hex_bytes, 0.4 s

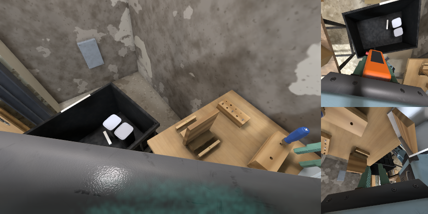R 361 370 119, -57 82 8, -10 3 -99, 22. L -464 244 224, -1 100 0, 93 1 36, 42. Base. Head 9 53. Camera 626, 0 80 60, 100 0 0

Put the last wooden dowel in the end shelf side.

86B3FCA3F7B8AB2755CD1800800800800800800B5F800800800800800
